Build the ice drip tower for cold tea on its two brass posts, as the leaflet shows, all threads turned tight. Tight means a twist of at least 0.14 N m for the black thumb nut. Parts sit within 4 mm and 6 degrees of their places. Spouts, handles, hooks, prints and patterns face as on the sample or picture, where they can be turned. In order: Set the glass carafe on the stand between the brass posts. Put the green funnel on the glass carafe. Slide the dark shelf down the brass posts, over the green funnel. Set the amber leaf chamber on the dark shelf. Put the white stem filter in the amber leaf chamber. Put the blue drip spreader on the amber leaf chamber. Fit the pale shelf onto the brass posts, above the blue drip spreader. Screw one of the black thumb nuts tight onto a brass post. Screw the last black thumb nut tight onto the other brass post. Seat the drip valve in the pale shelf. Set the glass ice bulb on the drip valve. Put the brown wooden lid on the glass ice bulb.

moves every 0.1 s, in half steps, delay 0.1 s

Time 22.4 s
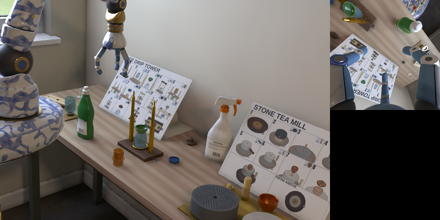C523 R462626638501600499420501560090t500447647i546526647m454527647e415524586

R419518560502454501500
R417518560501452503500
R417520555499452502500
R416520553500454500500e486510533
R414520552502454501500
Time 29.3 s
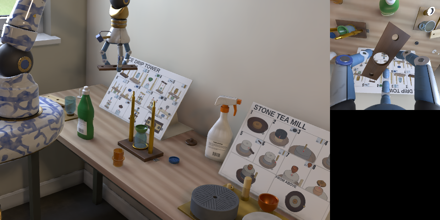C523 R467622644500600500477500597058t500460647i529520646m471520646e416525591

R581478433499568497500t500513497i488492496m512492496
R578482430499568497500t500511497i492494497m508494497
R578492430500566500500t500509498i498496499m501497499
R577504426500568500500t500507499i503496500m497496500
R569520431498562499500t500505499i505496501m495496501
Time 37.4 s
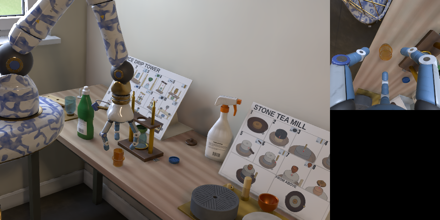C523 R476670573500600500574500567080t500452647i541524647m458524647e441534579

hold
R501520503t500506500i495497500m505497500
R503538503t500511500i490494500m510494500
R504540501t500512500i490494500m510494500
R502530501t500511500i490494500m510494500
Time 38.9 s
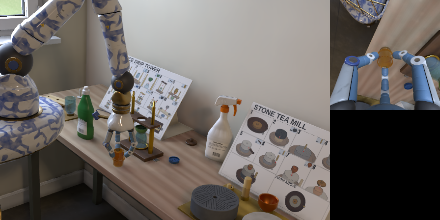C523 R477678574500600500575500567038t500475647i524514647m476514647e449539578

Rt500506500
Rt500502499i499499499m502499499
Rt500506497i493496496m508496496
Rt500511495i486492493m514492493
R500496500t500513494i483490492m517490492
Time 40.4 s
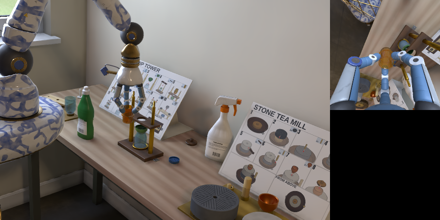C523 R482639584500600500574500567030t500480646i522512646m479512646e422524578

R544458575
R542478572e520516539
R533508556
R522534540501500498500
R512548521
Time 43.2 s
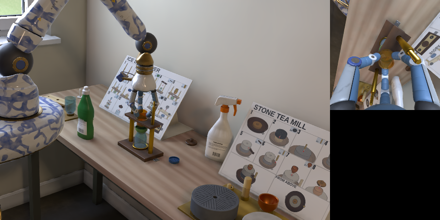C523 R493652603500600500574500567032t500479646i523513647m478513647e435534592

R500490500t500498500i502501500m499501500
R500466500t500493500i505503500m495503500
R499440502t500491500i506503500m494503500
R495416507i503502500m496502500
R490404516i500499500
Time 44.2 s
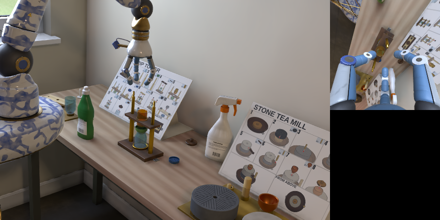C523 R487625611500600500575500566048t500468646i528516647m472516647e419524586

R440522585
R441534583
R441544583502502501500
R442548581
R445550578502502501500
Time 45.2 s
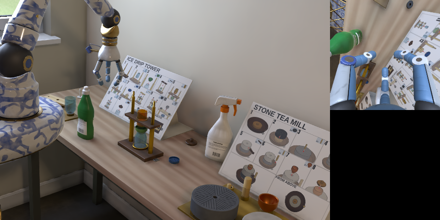C523 R454645657500600499578501563048t500468646i528516647m472516647e413533609

R445552578502502501500
R445552578502502501500
R445552576
R445552578502502501500
R447550577
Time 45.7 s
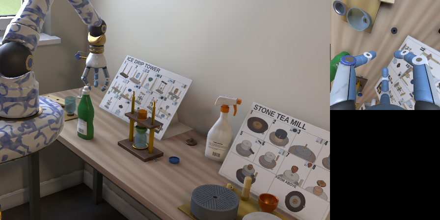C523 R439659679500600499579500561048t500468646i528516647m472516647e409545624

R456542563503502499500
R466530547
R482516526
R495504509
hold
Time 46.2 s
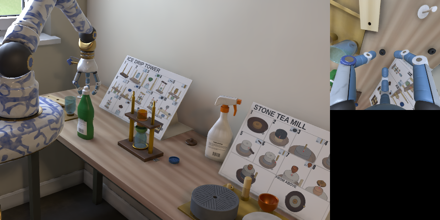C523 R428669693500600500580500560048t500468646i528516647m472516647e404556634

hold
B500501500
B503508500
R500500500 B508521500
B513535500
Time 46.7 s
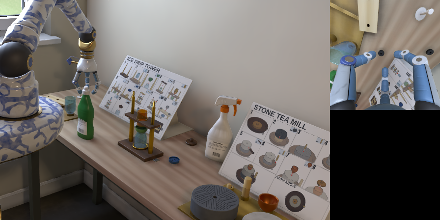C523 R427668696500600501580500560048t500468646i528516647m472516647e404556635

B517545500
B519550500
B519550500
B517545501
B513535501
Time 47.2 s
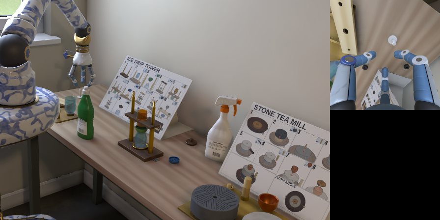C523 R417669721500600500580500560048t500468646i528516647m472516647e395556659

B508521500
hold
hold
hold
hold
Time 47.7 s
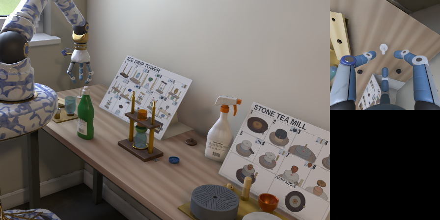C523 R415669728500600500580500560048t500468646i528516647m472516647e391556669

hold
hold
R499514496t500503500i497498500m504498500
R499526491500502500500t500505500i496498500m505497500
R500520494i496498500
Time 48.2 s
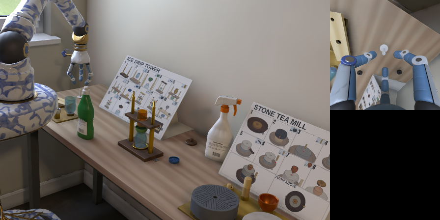C523 R414671728500600500580500560045t500470646i526515647m474515647e391557669

Rt500504500i496498500m505497500
Rt500504500i496498500
Rt500503499i496498498m505497498
R498502499t500502500i498499500m502498500
R499516497t500504500i496498500m504498500
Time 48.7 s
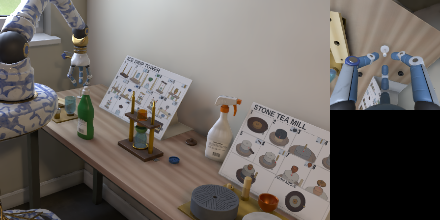C523 R414673727500600500580500559031t500476646i520512646m480511646e391558670

R499530497i498499501
R500530500t500504500i497498500
R500524500i497498499m503498499
R500512500t500505498i493496497m507495497
Rt500500501i499500500m501499500
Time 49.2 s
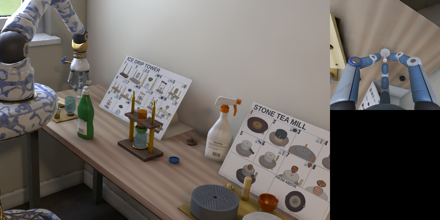C523 R414679727500600500580500559022t500481646i517510646m484509646e392561672

Rt500503499i497498499m503498499
Rt500498501i502501502m497502502
Rt500501500i500500501m500500501
Rt500503501i498499501m502499501
Rm504498500
Rt500504500i496498500m504498500
Rt500505500i496498500m504498500
Rt500505500i496498500m504498500
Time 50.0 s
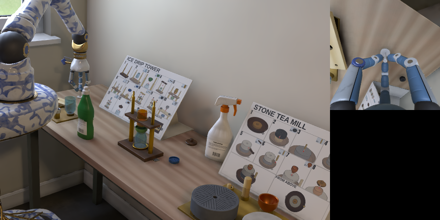C523 R414679727500600500580500559013t500486647i513508646m488507646e392561672

Rt500505500i496497500m504498500
Rt500502498i496497497m504498497
Rt500505497i492495495m508495495
Rt500508494i489493492m511493492
R503496499t500508496i490494494m510494494
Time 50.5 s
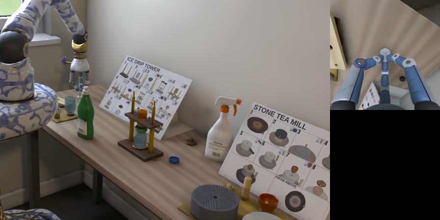C523 R414679727500600500580500559007t500489647i510506646m491505646e392561672

R503470497
R509442493500504500500
R524420481500512500500t500508496
R539414467500520500500
R553418453500528500500
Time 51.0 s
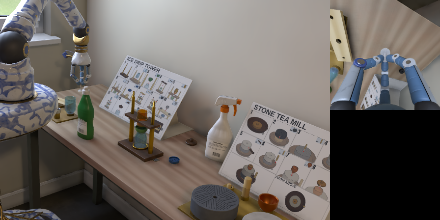C523 R417668725500600501583499556006t500489646i510506646m491505646e392554667

R562430444497532501500
R569438437497534501500
R568446433500536500500
R567452430500538500500
R565458430498536499500
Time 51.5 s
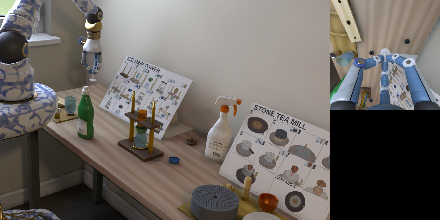C523 R434650710500600501596500530006t500489646i510506646m491505646e396541654

R563462429498536499500
R562464427498538499500
R561466424498538499500
R559470423498538499500
R556470425500538500500
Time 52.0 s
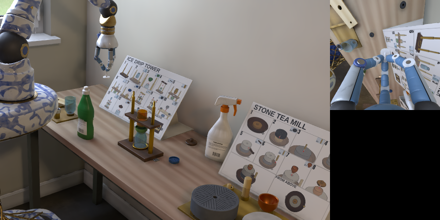C523 R451640690500600500600500495006t500489646i510506646m491505646e399534644

R555470424500536500500
R553468421498536499500
R552468419498538499500
R548470417498538499500
R546470417500538500500
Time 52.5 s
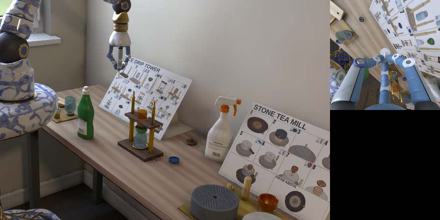C523 R465631669500600501592500461006t500489646i510506646m491505646e403530635

R545470416500536500500e507494481
R543468415498536499500
R540470417498536499500
R540472412498538499500
R538476410500538500500
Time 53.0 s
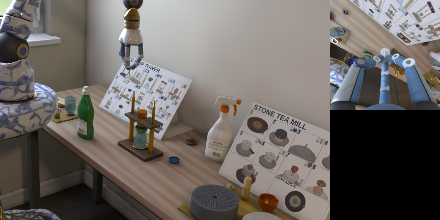C523 R478623646500600501573500431006t500489646i510506646m491505646e405528629

R534482410500538500500
R533488408498538499500
R531494407498538499500
R528508408498536499500
R528522410500534500500
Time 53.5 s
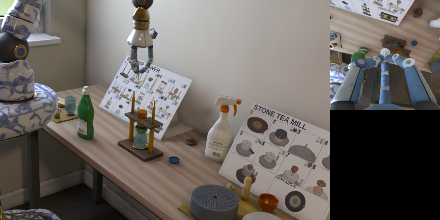C523 R487619621500600501544501410006t500489646i510506646m491505646e411528624

R523544423500530500500
R514562441498522499500
R508568465498514499500
R503562484
R500536494
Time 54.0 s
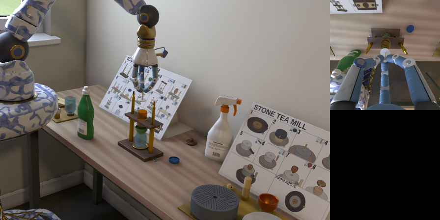C523 R492632603500600500521501402006t500489646i510506646m491505646e423534624

hold
hold
hold
R502508507
R504516512
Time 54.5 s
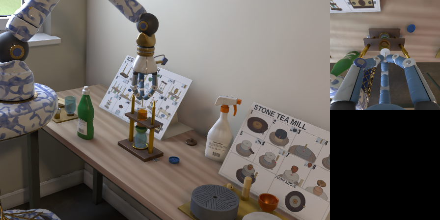C523 R492636602500600500521500402006t500489646i510506646m491505646e424535624

R504516508
R501512503
R500512500
R500516500
R500526500
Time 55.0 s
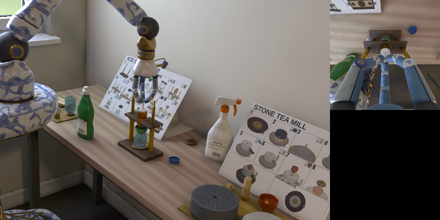C523 R493640604500600500521500402006t500489646i510506646m491505646e426537625

R498534499
R500532500
R500526500
R500514500
hold
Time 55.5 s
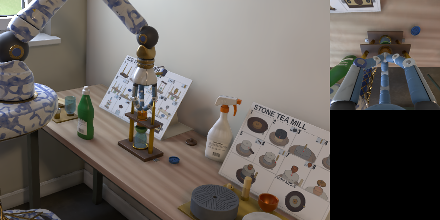C523 R493648604500600500521500402006t500489646i510506646m491505646e430540626

hold
Rt500506497i493496496m507496496
Rt500502499i498498499m502499499
Rt500499500i501500500m499500500
R500498500t500499500i501501500m499501500
R500496500t500498500i501501500m499501500
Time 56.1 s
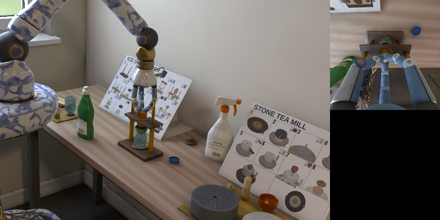C523 R493648604500600500521500402008t500488646i511506646m490505646e430540626

R500488500t500497500i502501500m498501500
R500466500t500494500i505503500m494503500
R503442499t500489500i510505500m490506500
R511422493t500485500i513508500m486508500
R524418485t500483500i516509500m484510500
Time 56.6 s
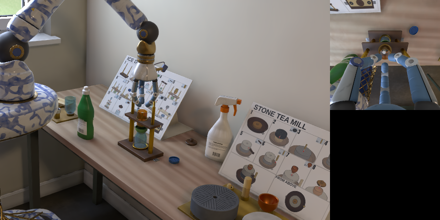C523 R493641604500600500521500402020t500481646i516509646m485508646e427537625

R540436476t500487500m487508500
R556464467t500492500
R573498460e565546489
R584524455e580564484
R577552457
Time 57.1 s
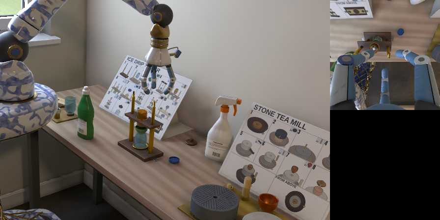C523 R506628597500600500520500402057t500463647i532518646m468518646e433540622

R565576461
R551592469
R540602478
R526606486
R517610489
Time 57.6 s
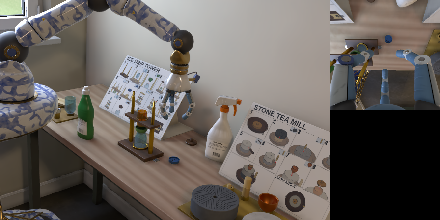C523 R522648588499600500520500402058t500462647i532518646m468519646e451559616

R511612493
R505606498
R503592499
R500570500
R500536500
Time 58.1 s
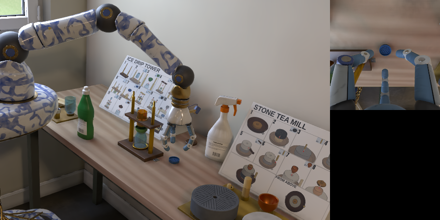C523 R525676586500600500520500402058t500462647i532518646m468519646e459575613

hold
hold
R498500499
hold
R500502500t500503500i498499500m502499500
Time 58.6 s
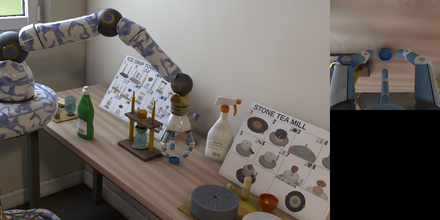C523 R525680586500600500520500402058t500462647i532518646m468519646e460577613

R500518500t500502500
R500532500t500505499i494496499m506496499
R501532498t500503500i498499500m502498500
R500524500t500503499i497498499m503498499
R500514500t500500501i501501501m500500501
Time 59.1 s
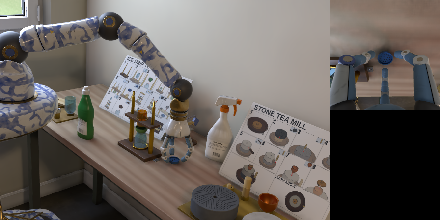C523 R525686586500600500520500402049t500467646i528516646m472516646e461581612

hold
R500500500m499501501
hold
Rt500503500i498499500m503499500
Rt500505500i496497500m505497500
Rt500506500
Rt500505500i496497500m505497500
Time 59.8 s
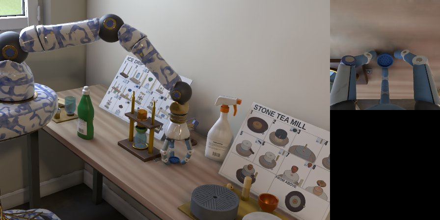C523 R525687586500600500520500402046t500469647i527516647m474515647e461582612

Rt500505500i495498500m505497500
Rt500506500i495498500m505497500
Rt500503500i499500500m501500500
Rt500504498i495497497m506497497
Rt500507496i490494495m511494495
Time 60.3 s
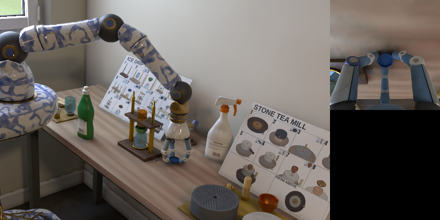C523 R525687586500600500520500402036t500475647i523514647m478513647e461582612

Rt500510496i486492494m514492494
R500496500t500510496i487493495
R500474500
R500444500
R500416500e485456514
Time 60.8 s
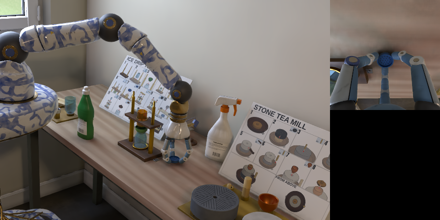C523 R525685586500600500520500402034t500476646i523513646m479512646e461580612

R500400500e481448510
R497396501e476444507
R495394502
R492396506
R488396509
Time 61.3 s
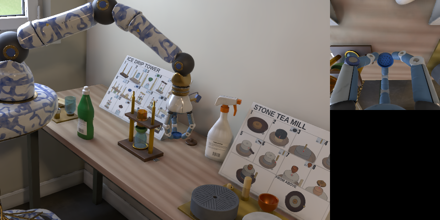C523 R525660586501600500520500402034t500476646i523513646m479512646e455566615

R480398510
R471400515
R460408524
R446424532
R431446539
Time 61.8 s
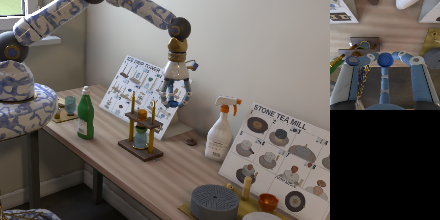C523 R518633590501600500521500402034t500476646i523513646m479512646e444550617

R422470547
R423498545
R433524540
R449554531
R465574521e500508523
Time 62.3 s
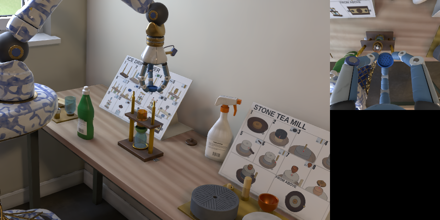C523 R499628601501600500521500402034t500476646i523513646m479512646e426536623

R481574512
R492560504
R496534499
R498512499
hold
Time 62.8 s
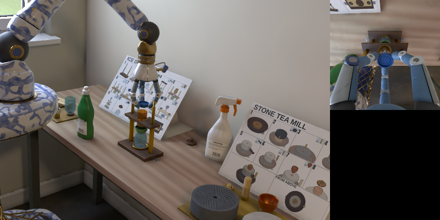C523 R494644604500600500521500402034t500476646i523513646m479512646e428539627

hold
R500510500
R497518501
R497518501t500509497m513494494
R500514500
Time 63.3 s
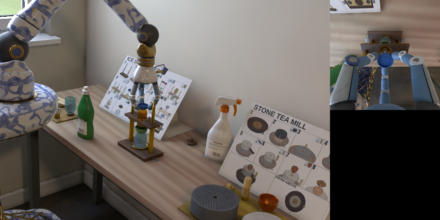C523 R493646604500600500520500402034t500476646i523513646m479512646e429539627

R500512500
R500510500
R500506500
hold
hold
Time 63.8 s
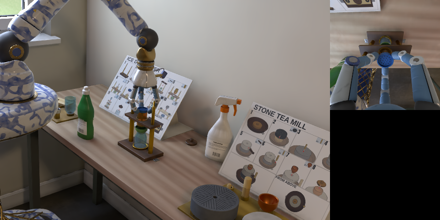C523 R493649604500600500521500402034t500475646i523513646m480512646e430541627

hold
Rt500505499i493497498m506497498
R500498500500502500500t500501500i499500500m501500500
Rt500499500i501500500m499500500
Rt500498500i501501500m499501500
R500496500t500498499i502501499m499501499
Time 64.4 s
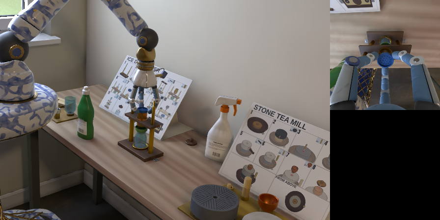C523 R493649604500600500520500402036t500474647i524513647m478513647e430540627

R500488500t500497500i502501500m498501500
R499466502500498500500t500492500i507504500m492504500
R497444508500496500500t500487500i511507500m487507500
R490432522500488500500t500483500i515509500m484509500
R482434540500480500500t500482500i515509500m484509500
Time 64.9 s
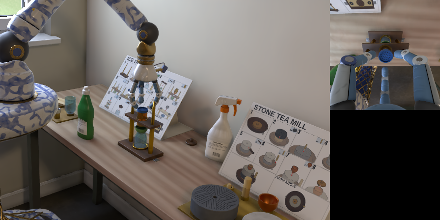C523 R493642605500600500521500402053t500466647i531517647m471517647e427538626

R469450563499468502500t500488500i510506500
R459470579499458502500
R453486585499454502500
R451498584499452502500
R449508584502452501500
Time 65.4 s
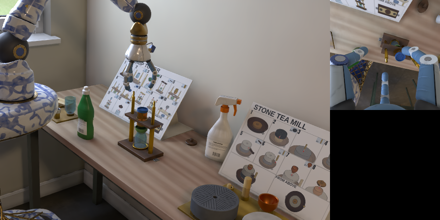C523 R484631622500600500550500414087t500448647i545526647m456526647e413529626

R448512581502452501500
R445516578499454502500
R445520578499454502500
R444522575502454501500
R440522572502454501500
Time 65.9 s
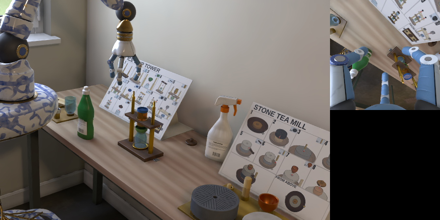C523 R469635644500600499583499444087t500448647i545526647m456526647e404527628

R437524571501452503500
R437524571501454503500
R435524568502454501500
R434524566502454501500
R431524563500454500500
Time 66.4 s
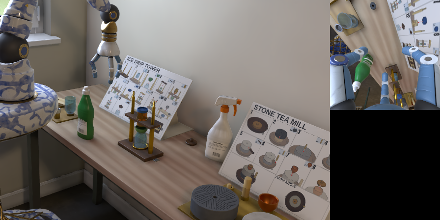C523 R452641663500600500599500485087t500448647i545526647m456526647e399527631

R429526564500452500500
R428524559502454501500
R426526559501452503500
R425528556501454503500e479512531
R423530556502454501500e477514534
